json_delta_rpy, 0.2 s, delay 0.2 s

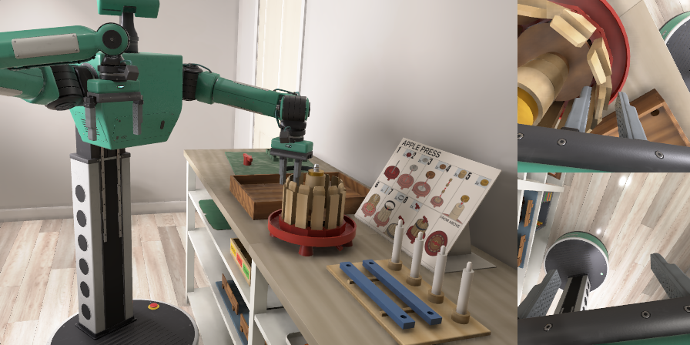R 463 -329 321, 0 0 -100, 0 -100 0, 110. L 654 114 160, 0 -1 -100, -98 -19 1, 30. Base. Camera 1413 -971 530, -61 75 -26, 77 64 5

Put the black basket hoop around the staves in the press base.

{"left": {"position": {"x": -14.9, "y": 18.4, "z": 10.6}, "rotation": {"roll": -1.6, "pitch": -0.6, "yaw": 1.0}}}
